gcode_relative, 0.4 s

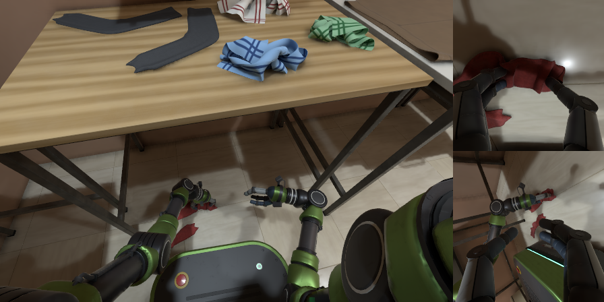R 396 -158 281, 30 76 -57, -21 -53 -82, 34, tips 0 -26 145, 12 25 147, -12 25 147. L 487 53 18, 0 0 -100, -7 -100 0, 62, tips 0 36 145, 12 -43 146, -12 -43 146. Base. Head -9 54. Camera 103 -11 1043, 57 -9 -81, -15 -99 0

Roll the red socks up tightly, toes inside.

T1 G91 G1 X0.0 Y0.0 Z0.0 A0.0 B0.0 C0.0 S34.2
T2 G91 G1 X0.5 Y0.2 Z24.7 A0.0 B0.0 C0.0 S65.5
T2 M100 (thumb) 0.0 5.7 0.6
T2 M100 (index) 0.0 -0.9 -0.1
T2 M100 (middle) 0.0 -1.0 -0.1
